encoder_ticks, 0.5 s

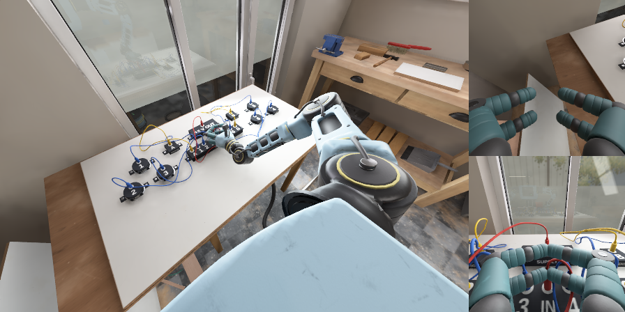R joints 72 60 -121 98 -50 -60 -129, 593 -318 94, 100 0 -4, 0 -100 0, 0, tips 19 -3 108, 19 6 108, -19 6 107, -19 -6 107. L joints -27 43 33 135 46 -65 86, 456 395 182, 78 0 -62, -18 -96 -23, 26, tips 19 21 109, 19 -21 109, -19 -21 109, -19 21 109. Torso joints 694. Base. Head -40 52. Camera 105 -46 587, 47 -40 -79, -64 -77 0
2867,2732,668,3165,1479,1364,580,0,19,-3,108,19,6,108,-19,6,107,-19,-6,107,1742,2539,2423,3588,2567,1308,3029,26,19,21,109,19,-21,109,-19,-21,109,-19,21,109,694,0,0,2048,1594,2641

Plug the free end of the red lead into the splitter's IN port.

2871,2742,668,3180,1484,1369,570,0,19,10,97,19,-13,91,-19,-9,92,-19,9,92,1744,2540,2423,3588,2568,1306,3030,26,19,21,109,19,-20,109,-19,-21,109,-19,20,109,693,0,0,2048,1594,2641
